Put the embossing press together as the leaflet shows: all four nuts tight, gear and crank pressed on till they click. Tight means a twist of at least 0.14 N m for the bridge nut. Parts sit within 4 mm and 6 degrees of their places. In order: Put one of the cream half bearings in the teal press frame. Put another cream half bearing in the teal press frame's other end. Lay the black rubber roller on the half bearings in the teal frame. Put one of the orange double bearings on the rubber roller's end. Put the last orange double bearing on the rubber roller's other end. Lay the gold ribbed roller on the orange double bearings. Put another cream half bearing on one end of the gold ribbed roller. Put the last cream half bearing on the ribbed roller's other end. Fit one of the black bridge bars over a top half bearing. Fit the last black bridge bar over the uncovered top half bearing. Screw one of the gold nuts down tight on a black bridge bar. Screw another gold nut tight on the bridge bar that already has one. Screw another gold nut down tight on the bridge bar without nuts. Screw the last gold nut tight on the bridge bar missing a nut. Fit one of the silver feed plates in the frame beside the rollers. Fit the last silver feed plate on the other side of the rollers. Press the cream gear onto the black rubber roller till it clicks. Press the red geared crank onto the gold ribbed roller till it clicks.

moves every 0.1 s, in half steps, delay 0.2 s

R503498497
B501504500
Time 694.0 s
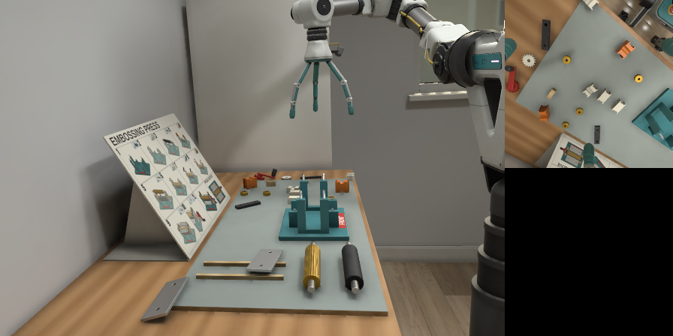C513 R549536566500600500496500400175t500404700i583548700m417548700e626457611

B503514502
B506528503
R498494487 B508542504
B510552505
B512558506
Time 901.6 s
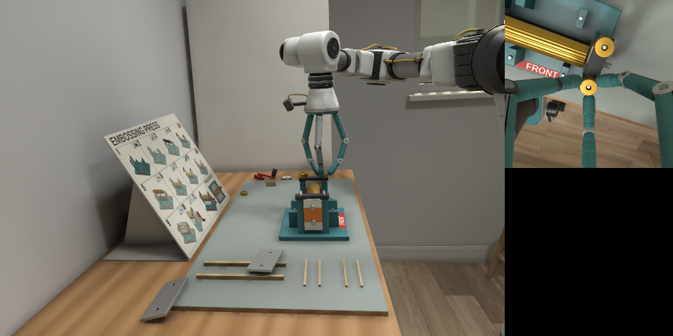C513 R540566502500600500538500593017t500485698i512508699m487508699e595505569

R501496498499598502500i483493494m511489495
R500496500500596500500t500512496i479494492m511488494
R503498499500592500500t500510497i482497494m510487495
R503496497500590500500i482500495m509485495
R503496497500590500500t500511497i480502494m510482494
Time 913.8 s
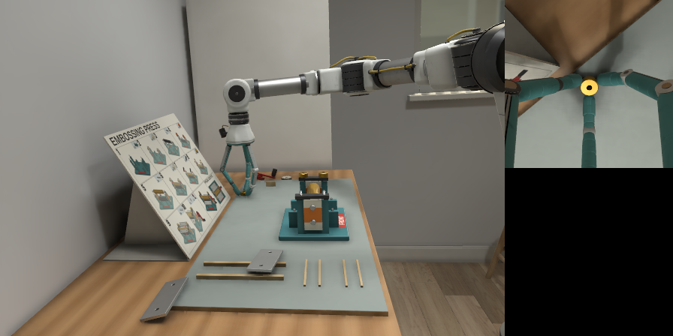C513 R489590556500600500598500518020t500484700i515509699m486508699e579512563

R501498496
Rt500507498i492495497m509494497
Rt500507497i491495496m510494496
Rt500508497
Rm510493496
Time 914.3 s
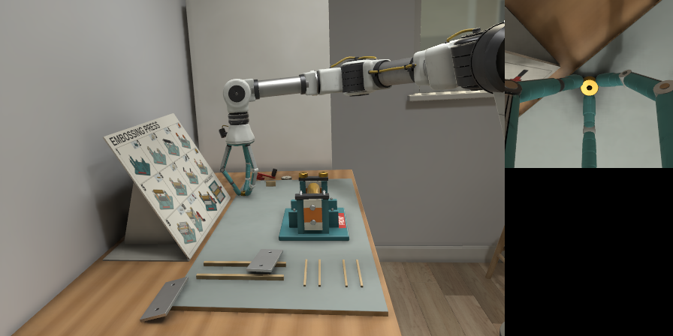C513 R489590555500600500598500518017t500486699i514508699m487508699e579512563

R503496499i491494497
hold
Rm510493496
Rt500509497i490494496m511492496
R503490499i489494496
R503482497500498500500
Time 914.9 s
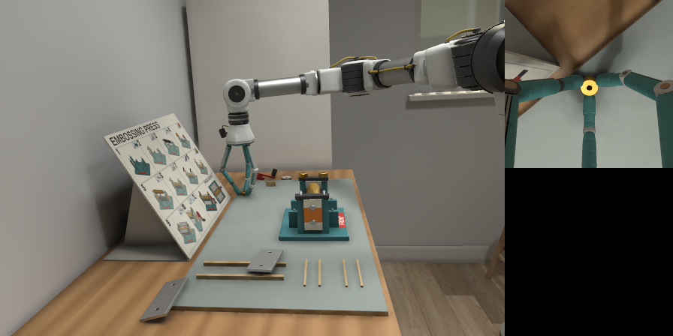C513 R489590556500600500598500518017t500486699i514508699m488508699e579512563

R506468489500490500500i489493496m512492495
R509458478500476500500
R515454461500456500500e507486504
R520456444500436500500t500510497i488493495m513491495e509486505
R525462428500418500500e507488504
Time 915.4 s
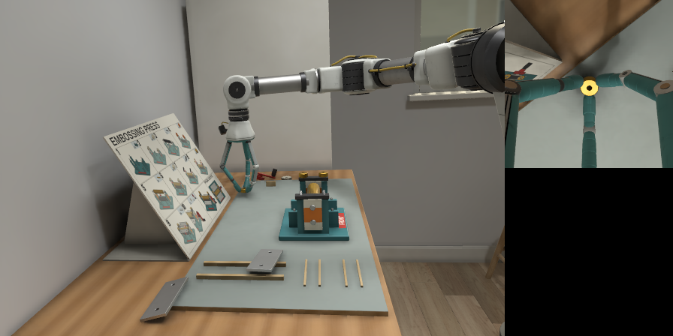C513 R490587554500600500597500523016t500486699i513508698m488508699e579511563

R529466419498406499500i487492495e505490504
R530468413498398499500
R533470412499396497500
R533470412501394498500
R533470412500394500500
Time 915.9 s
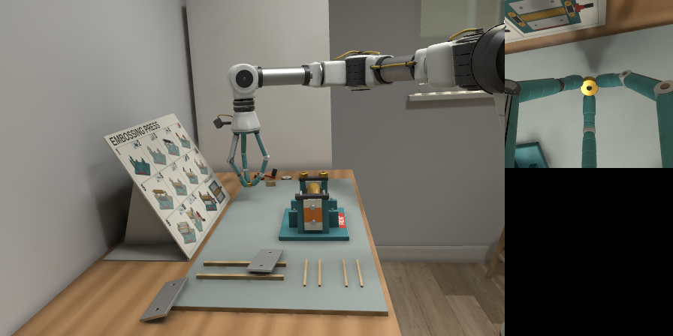C513 R494580541500600500572500570016t500486699i513508698m488508699e581508564

R534470410500394500500
R533470412500396500500
R533470412500396500500
R533470412498396499500
R533470412499396497500e478492489
